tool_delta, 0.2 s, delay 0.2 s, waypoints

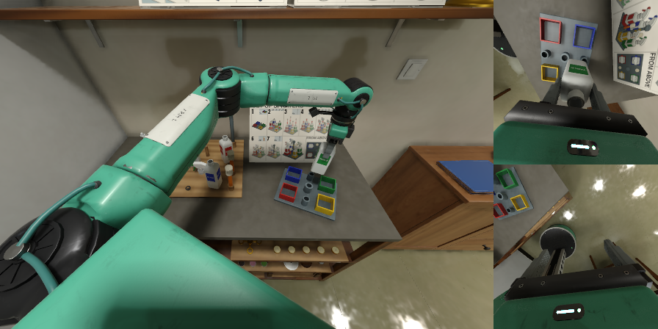R 512 195 88, 0 100 0, 87 0 -49, 110. L 299 406 467, -1 100 0, 41 1 91, 53. Base. Head 29 46. Camera 1488, 0 72 70, 100 0 0

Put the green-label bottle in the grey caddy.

R500499500500500500500 L465504508500499501490 B500500499
